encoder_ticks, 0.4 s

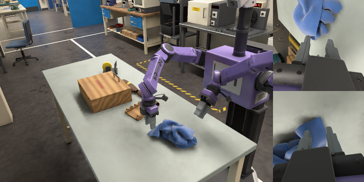R joints 111 9 58 61 -29 -92 70, 606 -55 947, 0 2 -100, -1 -100 -2, 36. L joints 142 22 60 141 -80 -86 60, 399 75 994, 70 10 -71, -70 -10 -71, 37. Torso joints 705. Base. Camera 1082 708 1644, -42 -77 -48, -86 51 -8
3313,2147,2712,2739,1719,1003,2846,36,3667,2302,2727,3657,1140,1069,2734,37,705,0,0,2048

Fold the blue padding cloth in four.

3259,2149,2717,2733,1668,1062,2819,36,3666,2302,2726,3658,1139,1069,2734,37,705,0,0,2048
